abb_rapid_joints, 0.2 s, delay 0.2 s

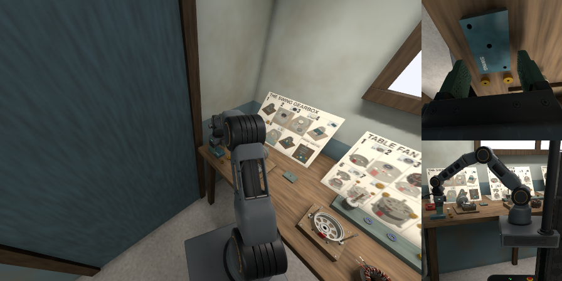R joints 9 38 87 0 55 -28, 570 -80 51, 0 0 -100, 33 -94 0, 72. Torso joints 396. Base. Camera 19 141 650, 70 -22 -68, -30 -95 0
MoveAbsJ [8.9,38.0,87.4,-0.2,54.8,-28.2], vmax, fine, tool0;
g_MoveTo 71.7;
Set_torso [395.8];
Set_base [0.0,0.0,0.0];

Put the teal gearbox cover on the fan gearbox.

MoveAbsJ [8.9,40.9,88.1,-0.2,51.1,-28.2], vmax, fine, tool0;
Set_base [0.3,0.0,0.0];
